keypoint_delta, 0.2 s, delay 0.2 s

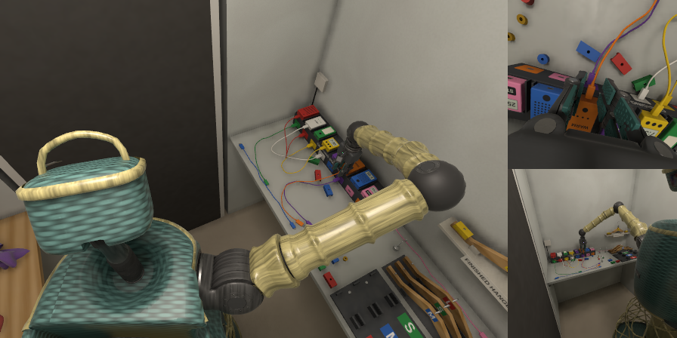R 444 1061 782, 0 100 0, -45 0 89, 30. Base. Camera 1180, 5 81 58, 100 -6 0

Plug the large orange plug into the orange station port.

R449483452492500481507500520 B500500500
